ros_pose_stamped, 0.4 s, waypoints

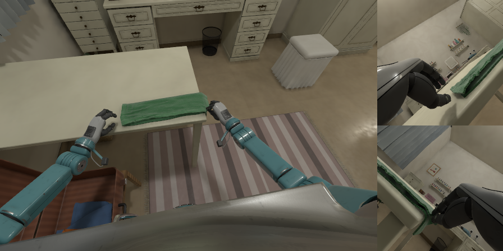R 560 -189 800, 71 25 -66, 62 21 76, 0, tips 15 38 125, 21 51 126, 4 46 124. L 552 246 825, 70 -30 -65, -60 26 -76, 24, tips 15 -27 124, 21 -66 125, 4 -67 125. Base. Head -10 58. Camera 121 -12 1392, 52 -9 -85, -17 -99 0
right_pose: {position: {x: 0.5604, y: -0.1887, z: 0.8001}, orientation: {x: 0.528, y: 0.741, z: 0.338, w: 0.240}}
right_gripper: {position: 0.0000}
right_thumb: {thumb_x: 0.0146, thumb_y: 0.0383, thumb_z: 0.1245}
right_index: {index_x: 0.0214, index_y: 0.0505, index_z: 0.1257}
right_middle: {middle_x: 0.0038, middle_y: 0.0464, middle_z: 0.1235}
left_pose: {position: {x: 0.5519, y: 0.2464, z: 0.8250}, orientation: {x: -0.500, y: 0.760, z: -0.346, w: 0.230}}
left_gripper: {position: 0.0244}
left_thumb: {thumb_x: 0.0146, thumb_y: -0.0271, thumb_z: 0.1245}
left_index: {index_x: 0.0212, index_y: -0.0664, index_z: 0.1254}
left_middle: {middle_x: 0.0042, middle_y: -0.0666, middle_z: 0.1253}
base: {forward: 0.0000, left: 0.0000, turn_left: 0.000}
head: {pan: -0.173, tilt: 1.012}

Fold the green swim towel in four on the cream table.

right_thumb: {thumb_x: 0.0202, thumb_y: 0.0780, thumb_z: 0.1024}
right_index: {index_x: 0.0178, index_y: 0.0218, index_z: 0.1099}
right_middle: {middle_x: 0.0054, middle_y: 0.0364, middle_z: 0.1175}
left_pose: {position: {x: 0.5417, y: 0.2562, z: 0.8285}, orientation: {x: -0.503, y: 0.762, z: -0.341, w: 0.224}}
left_gripper: {position: 0.0351}
left_thumb: {thumb_x: 0.0149, thumb_y: -0.0217, thumb_z: 0.1244}
left_index: {index_x: 0.0212, index_y: -0.0720, index_z: 0.1255}
left_middle: {middle_x: 0.0041, middle_y: -0.0722, middle_z: 0.1254}
base: {forward: -0.0001, left: 0.0000, turn_left: 0.000}
head: {pan: -0.173, tilt: 1.011}
